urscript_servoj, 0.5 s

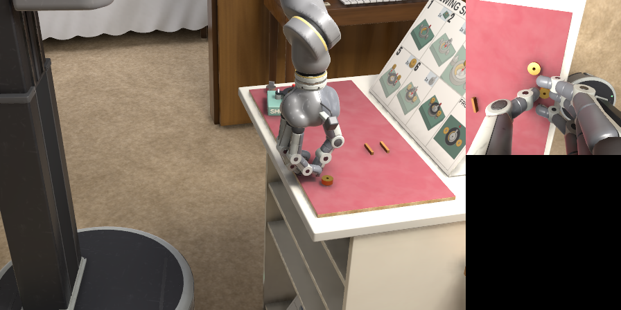R joints -9 84 -61 91 -73 -72 -75, 563 -301 33, 4 1 -100, -97 -25 -4, 17, tips 0 -19 176, 30 -4 167, 0 21 178, -30 -4 167. Torso joints 909. Base. Camera 386 -1414 717, 2 86 -51, 100 -2 -1
servoj([-0.1648, 1.4700, -1.0697, 1.5963, -1.2743, -1.2602, -1.3096])
rq_move(227)
set_thumb([0.000, -0.019, 0.176])
set_index([0.030, -0.004, 0.167])
set_middle([0.000, 0.021, 0.178])
set_ring([-0.030, -0.004, 0.167])
set_torso([0.909])
set_base([0.000, 0.000, 0.0000])

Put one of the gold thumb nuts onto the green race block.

servoj([-0.1693, 1.4549, -1.0767, 1.6061, -1.2838, -1.2678, -1.3061])
rq_move(252)
set_thumb([0.000, -0.010, 0.173])
set_middle([0.000, 0.012, 0.175])
set_ring([-0.030, -0.004, 0.168])
